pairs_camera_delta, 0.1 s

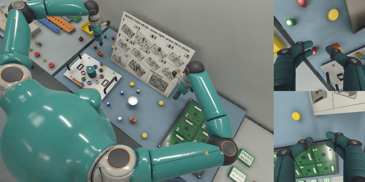R 219 17 881, -2 43 90, 71 -64 31, 30, tips 0 -24 145, 12 23 147, -12 23 147. L -227 -305 1058, -2 43 90, 38 84 -39, 29, tips 0 23 146, 12 -22 147, -12 -23 147. Base. Camera 897, 2 -43 -90

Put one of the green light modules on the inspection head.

R: position x=+0 y=+0 z=+1 rotation rx=-0.1 ry=+0.0 rz=+0.0 grip=-1 thumb thumb_x=+0 thumb_y=+1 thumb_z=+0 index index_x=+0 index_y=+0 index_z=+0 middle middle_x=+0 middle_y=+0 middle_z=+0 | L: position x=+11 y=-45 z=+24 rotation rx=+0.4 ry=-8.4 rz=-17.6 grip=+1 thumb thumb_x=+0 thumb_y=+0 thumb_z=+0 index index_x=+0 index_y=+0 index_z=-1 middle middle_x=+0 middle_y=+0 middle_z=+0
